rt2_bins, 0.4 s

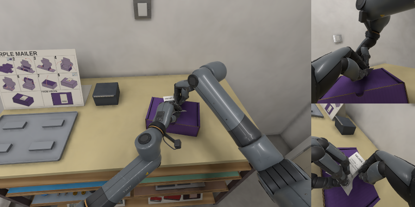R 649 -17 956, -10 6 -99, 75 66 -4, 0, tips 17 40 123, 24 51 124, 6 50 124, -13 50 121. L 579 -13 967, 66 -47 -58, -71 -15 -69, 0, tips 17 -38 123, 24 -51 125, 6 -53 124, -13 -53 121. Base. Camera 131 13 1443, 70 11 -70, 15 -99 0

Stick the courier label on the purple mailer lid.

0 127 131 118 128 128 128 255 128 128 128 128 128 128 128 128 128 128 128 128 126 128 123 127 130 129 255 128 127 128 128 130 127 128 128 128 128 128 128 128 128 128
